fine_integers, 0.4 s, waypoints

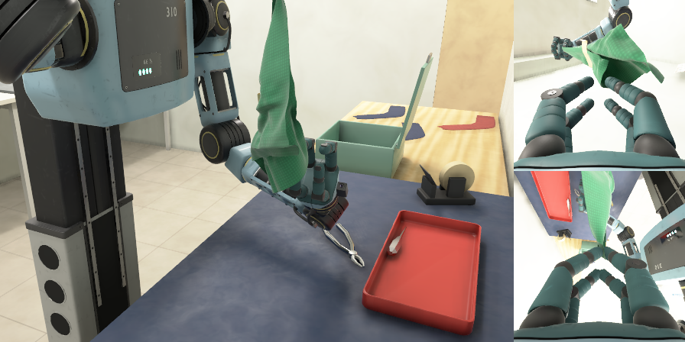R 395 -119 516, -13 62 -77, -98 -21 0, 0, tips 20 -2 131, 19 9 135, -19 5 132, -19 -4 132. L 421 -50 255, 6 -72 69, 1 -69 -72, 14, tips 18 15 131, 19 -15 131, -19 -15 131, -19 15 131. Base. Camera 623 -688 485, -39 85 -35, 91 42 1
39496,-11936,51589,-20379,16393,7286,0,1967,-232,13051,1857,914,13456,-1857,495,13182,-1857,-394,13219,42096,-4999,25533,-850,12187,-28558,1417,1840,1522,13074,1857,-1515,13119,-1857,-1543,13108,-1857,1528,13118,0,0,0

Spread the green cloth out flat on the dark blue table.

39483,-11896,51614,-20378,16395,7287,0,1864,2972,10571,1857,-4214,8547,-1857,-3905,8942,-1857,4058,8843,42190,-6631,26296,-847,12193,-28555,1426,1841,1544,13081,1857,-1553,13130,-1857,-1581,13119,-1857,1566,13129,-13,9,-1
